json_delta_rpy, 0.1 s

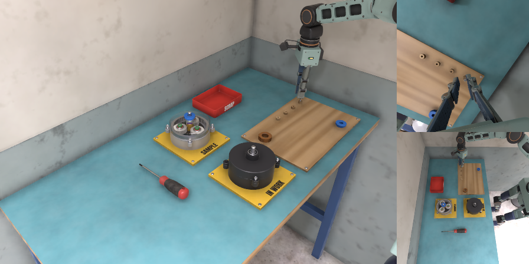R 599 -342 926, 0 0 -100, 69 -72 -1, 22. Base. Camera 83 720 1583, 56 -57 -60, -72 -70 -1

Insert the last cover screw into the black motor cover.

{"arm": {"position": {"x": 0.1, "y": -0.5, "z": -0.5}, "rotation": {"roll": 0.1, "pitch": -0.2, "yaw": 0.3}}}
